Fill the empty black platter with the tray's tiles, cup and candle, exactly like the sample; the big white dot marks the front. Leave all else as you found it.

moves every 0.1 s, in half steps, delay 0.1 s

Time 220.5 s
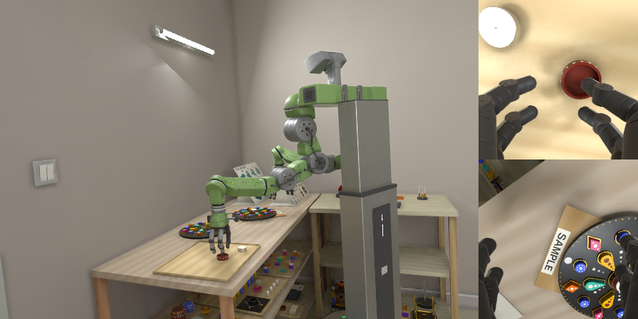C504 R556596741500600500421500439126t518426647i518574647m482574647r482426647e618550700 L475616576500600501476501403047t518531647i518469647m482469647r482532647e545553610

L509502472
L504500491498498500500
hold
hold
hold
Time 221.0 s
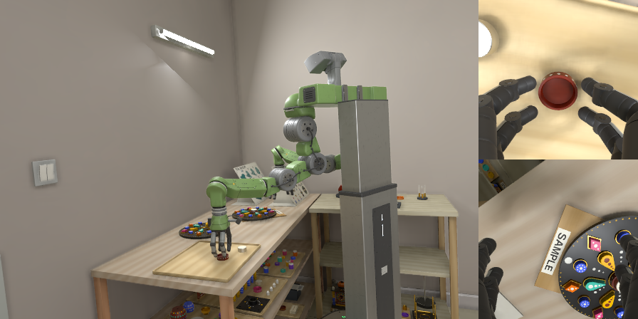C504 R556596742500600500421500439126t518426647i518574647m482574647r482426647e618550700 L475616574500600500478500402047t518531647i518469647m482469647r482532647e544553609

L502512500t500497500i500504500m500503500r500497500
L502524500t500495500i500506500m500505500r500495500
L502516500t500495500r500495500
L502502500t500495500i500506500m500505500r500495500
Lt500498500i500502500m500502500r500498500
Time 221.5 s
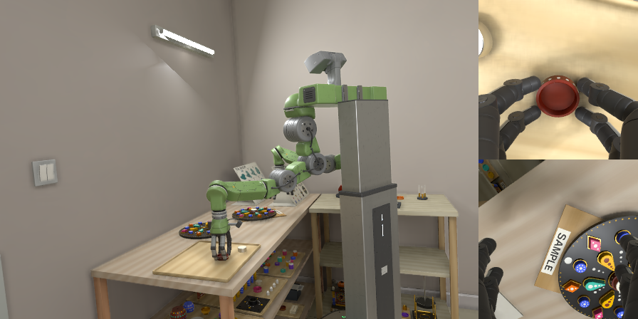C504 R556596741500600500421500439126t518426647i518574647m482574647r482426647e618550700 L475620574500600500478500403036t518526647i518474647m482474646r482527647e544555609

Lt500492498i500513496m500512497r500488497
Lt500483494i500525490m500523491r500476491
Li500524491m500522492
Lt500486495i500520493m500518494r500481493
L502496500t500488496i500518494m500516495r500483494
